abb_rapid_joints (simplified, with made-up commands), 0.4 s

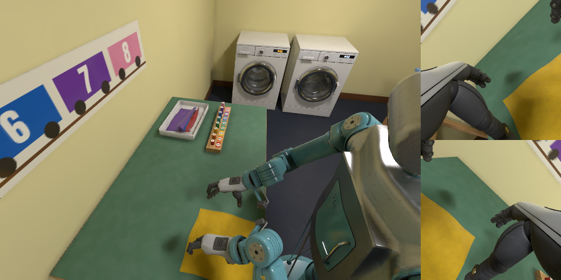R joints 41 15 -51 123 -1 -105 53, 469 -65 135, 14 -1 -99, 99 -2 14, 96, tips 16 -12 123, 21 106 124, 4 106 125. L joints 35 25 -40 129 7 -98 46, 474 131 135, 14 -1 -99, -99 2 -14, 96, tips 15 12 123, 22 -106 124, 4 -106 126. Torso joints 288. Base. Camera 420 375 818, 17 -73 -66, -97 -24 1
T_ROB_R: MoveAbsJ [40.7,14.8,-50.7,123.1,-1.1,-104.7,52.7], v10, fine, tool0;
T_ROB_R: g_MoveTo 96.0;
T_ROB_R: Set_thumb [15.6,-12.3,122.6];
T_ROB_R: Set_index [21.1,105.7,124.2];
T_ROB_R: Set_middle [4.1,106.3,125.2];
T_ROB_L: MoveAbsJ [35.2,25.3,-40.3,129.1,7.2,-98.1,46.4], v10, fine, tool0;
T_ROB_L: g_MoveTo 96.0;
T_ROB_L: Set_thumb [14.8,12.1,123.0];
T_ROB_L: Set_index [21.5,-106.0,123.9];
T_ROB_L: Set_middle [3.6,-106.3,125.5];
Set_torso [288.1];
Set_base [0.0,0.0,0.0];

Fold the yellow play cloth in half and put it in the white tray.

T_ROB_R: MoveAbsJ [39.8,15.0,-50.9,122.1,-1.0,-103.5,52.9], v10, fine, tool0;
T_ROB_R: Set_thumb [15.6,-12.4,122.6];
T_ROB_R: Set_index [21.0,105.7,124.4];
T_ROB_R: Set_middle [4.1,106.5,125.2];
T_ROB_L: MoveAbsJ [34.4,25.4,-40.5,128.0,7.2,-96.9,46.5], v20, fine, tool0;
T_ROB_L: Set_thumb [14.9,12.7,122.6];
T_ROB_L: Set_index [21.5,-106.1,123.9];
T_ROB_L: Set_middle [3.7,-106.5,125.5];
